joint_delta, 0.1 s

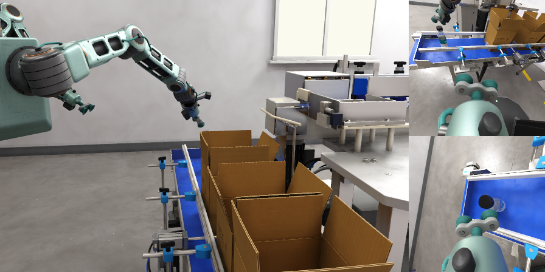R joints 107 -15 -18 61 -18 -4 -127, 799 -153 240, 64 12 -76, -31 -86 -39, 40. L joints 131 36 19 142 -20 18 87, 409 86 324, 36 -75 -55, -92 -38 -7, 40. Torso joints 626. Camera -417 -1115 578, 77 59 -25, 61 -79 0

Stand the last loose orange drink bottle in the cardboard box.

R495503499491500496500500
